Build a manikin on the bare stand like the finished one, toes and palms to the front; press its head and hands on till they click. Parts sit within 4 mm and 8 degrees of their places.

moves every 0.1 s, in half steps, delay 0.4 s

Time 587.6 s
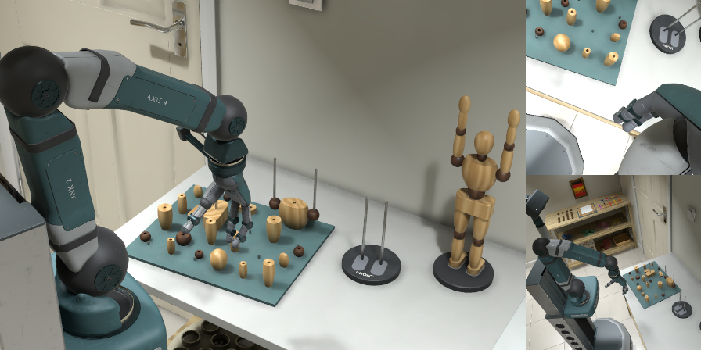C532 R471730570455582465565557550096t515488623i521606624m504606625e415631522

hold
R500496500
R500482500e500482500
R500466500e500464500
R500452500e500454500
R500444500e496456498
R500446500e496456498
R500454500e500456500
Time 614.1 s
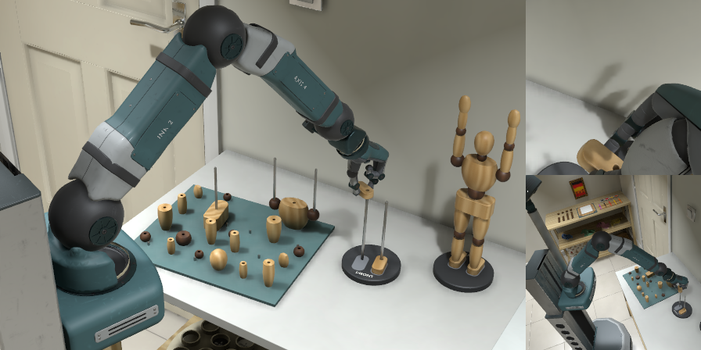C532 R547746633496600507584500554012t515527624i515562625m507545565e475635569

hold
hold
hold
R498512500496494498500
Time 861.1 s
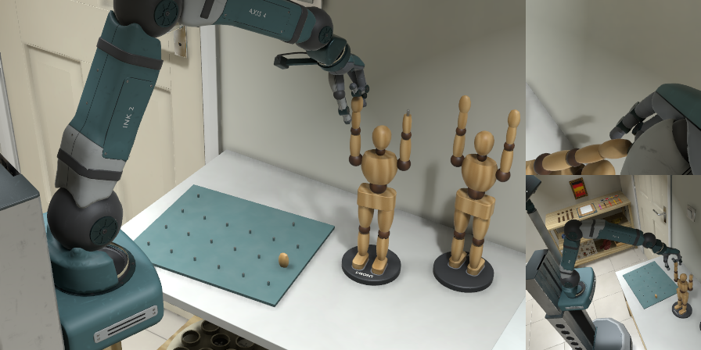C532 R538698628525596488548498587036t515511624i515582625m506543571e453615554

R432510523500488502500t500498500
R414536519500488502500
R413560507502492504500
R420578492504496506500
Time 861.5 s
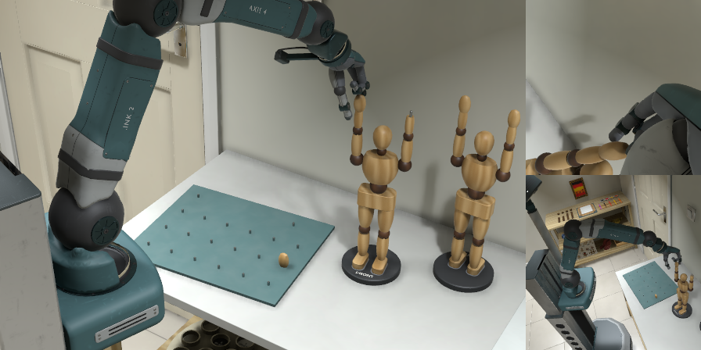C532 R537696628524596487548500588034t515513624i515580625m506544574e452615553

R431588483504500506500
R441596479502500506500
R449600480502502506500
R459606483
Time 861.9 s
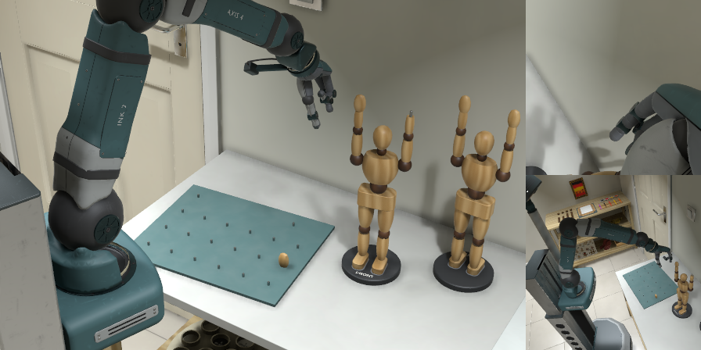C532 R521704631523597489542500591035t515512624i515581625m506543575e447613552

R469608488502500502500
R479612492500500502500
R486612495
R492612497
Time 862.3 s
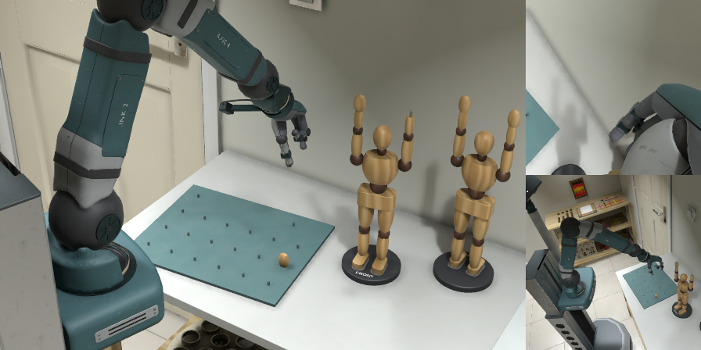C532 R509724627519598491542500591035t515512624i515581625m506543575e446613554

R496614500
R500614500
R500612500
R500598500
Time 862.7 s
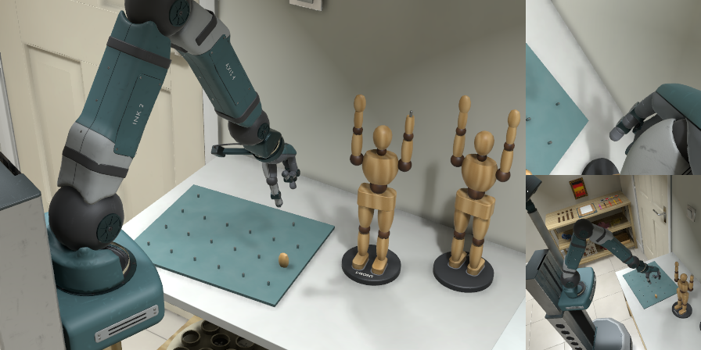C532 R505748625518598491542501591035t515512624i515581625m506543575e454620564

R498582500
R498548500
R498518500
hold
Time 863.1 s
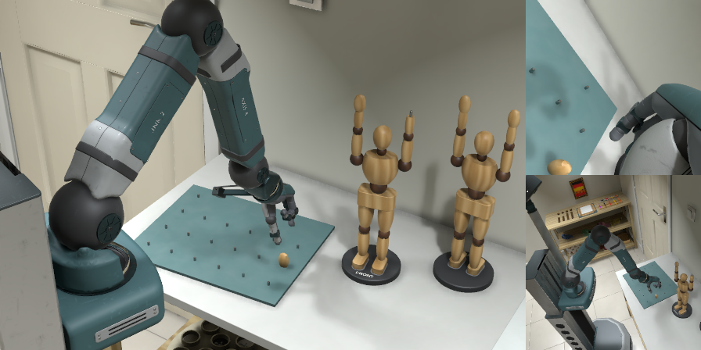C532 R505771625518598491542501591035t515512624i515581625m506543575e466634577

hold
R502502502502506504500t500505500i500495500
R502506502504510506500
R502514500504508504500t500505500i500495500
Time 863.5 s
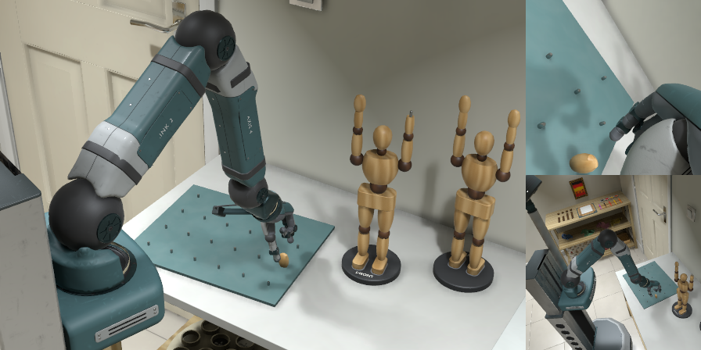C532 R505780625518598491542500591035t515512624i515581625m506543575e470643583

R500522500t500504500i500495500
R500526500t500504500
R500524500t500504500i500496500
R500514500t500504500i500496500
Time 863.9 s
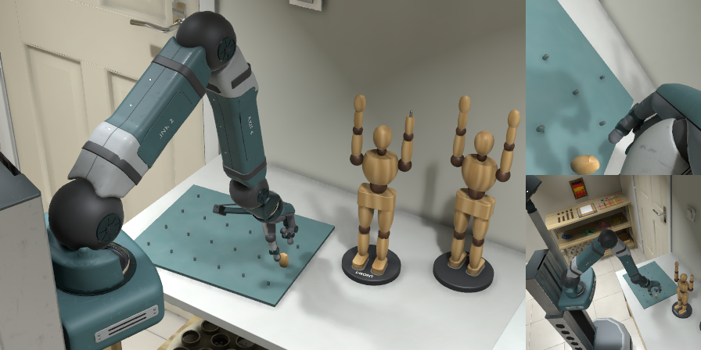C532 R505780626515599492546500589029t515516625i515577625m506543575e471643583

Rt500504500i500496500
R500500500t500505500i500496500
Rt500505500i500496500
Rt500505500i500496500
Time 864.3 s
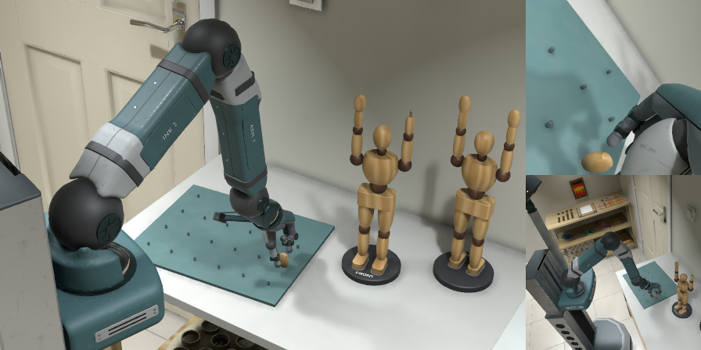C532 R505785626515599492547500588022t515521625i515573625m506543575e473647585

Rt500505500i500496500
Rt500505500i500496500
Rt500505500i500496500
Rt500505500i500496500
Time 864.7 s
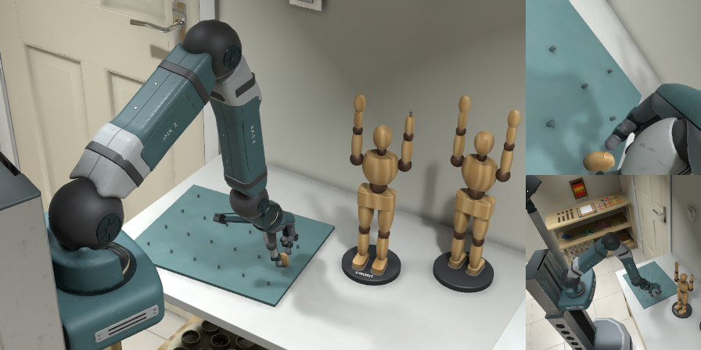C532 R505786626515599492547500588015t515526625i515568625m506543575e473648585

Rt499505500i500496500
Rt499505500i500496500
Rt500502499i500499499
Rt501505498i501495498m500500498
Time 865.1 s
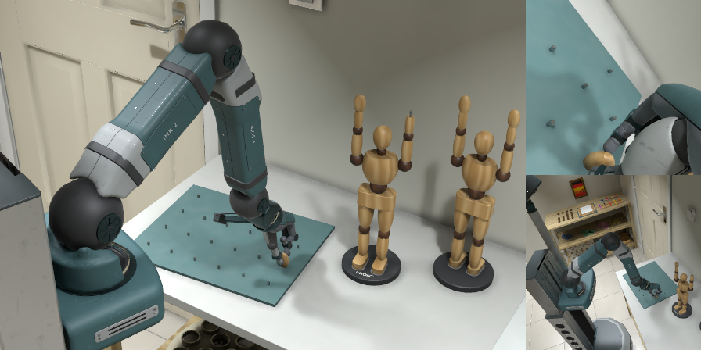C532 R505786626515599492547500588007t516532625i516563625m506543575e473648585

Rm500500497
Rt501506498m500500497
Rm500500497
R500496500m500500497
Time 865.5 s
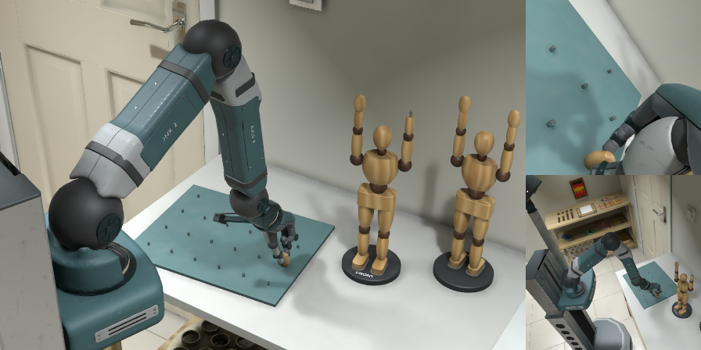C532 R505786626515599492547500588003t515534625i515562625m506543575e473648585

R500480500m500500497
R500456500
R500424500m500500497
R500400500
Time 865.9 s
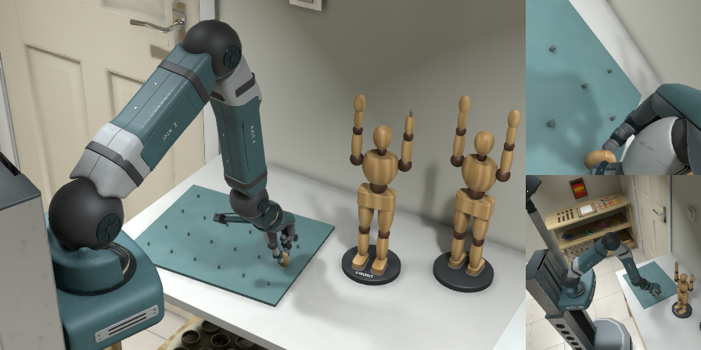C532 R505786626515599492547500588003t515535624i516561625m506544571e473648585

R500386500
R500386498
R500386498
R502386500
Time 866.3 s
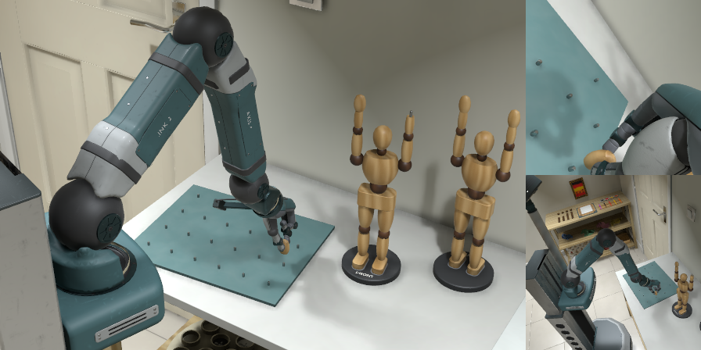C532 R505774626515599492547500588003t515535624i516561625m506544567e470641582

R506384500
R512386501498502502500
R518388499500504502500
R524388500500504500500
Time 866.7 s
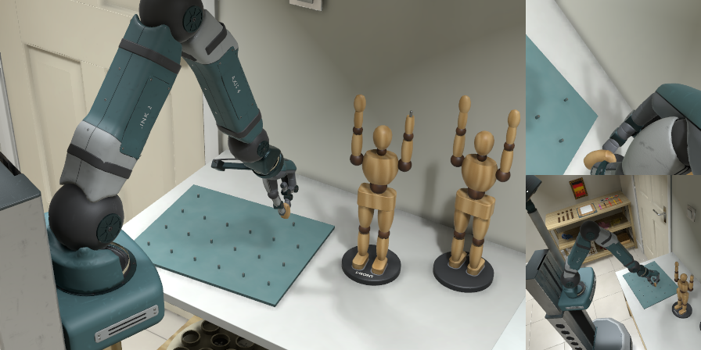C532 R505750625515599493547499588003t515535624i516561625m506544567e459624569

R532392498500506500500
R542394501500506500500
R550398502500508500500
R558402498500508500500
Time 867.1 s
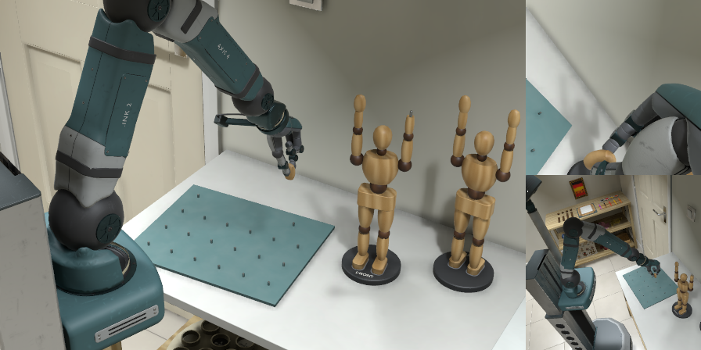C532 R508727626515599492548500588003t515535624i516561625m506544567e448615556

R566406499500510500500
R574412498500510500500
R580420498500512500500
R588424499500512500500
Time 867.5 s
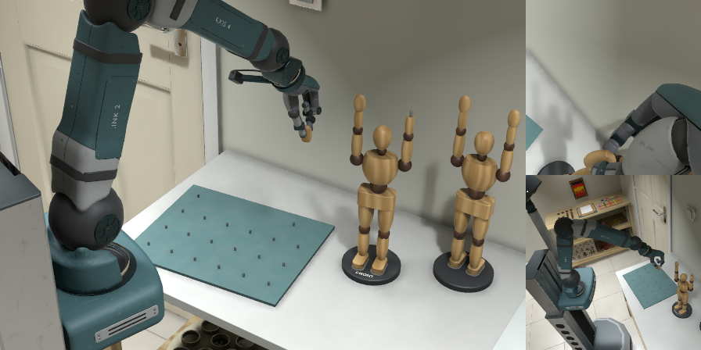C532 R516705626514599491552500585003t515535624i516561625m506544567e443611548

R596436499500512500500
R602450498500512500500
R611472497500512498500
R611494497500512498500
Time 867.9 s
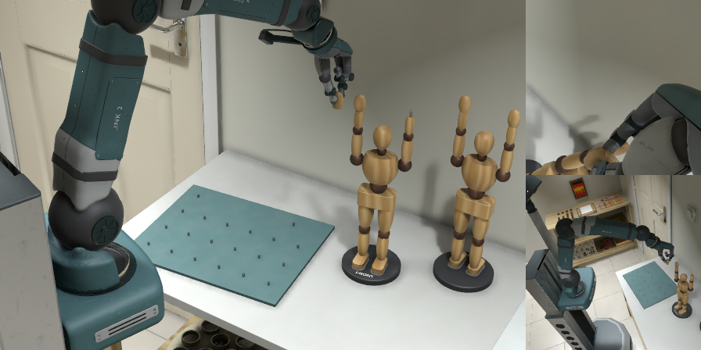C532 R531687626513599490559500581003t515535624i516561625m506544567e445612548

R596526497500510498500
R572548498500506498500
R540546499500504498500
R514528497
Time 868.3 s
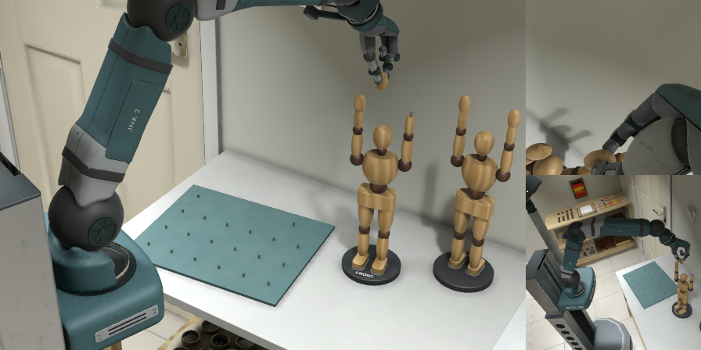C532 R553678625512599489566501575003t515535624i516561625m506544567e457617554

R500512498
Rt502505499i500495499
hold
hold
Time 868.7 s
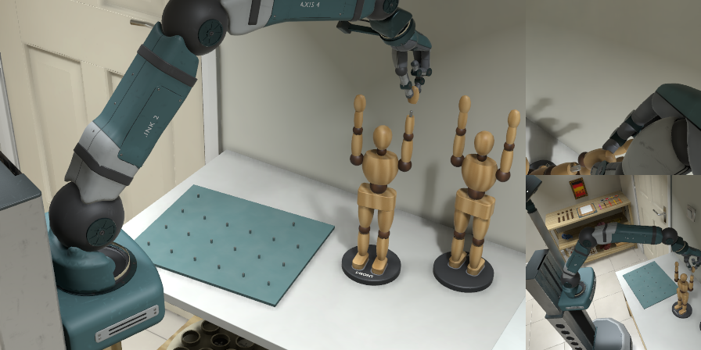C532 R565686625511599488569501572003t515535624i516561625m506544567e468625559

R500504498
R500508496
R500512496
R500512498t500504499
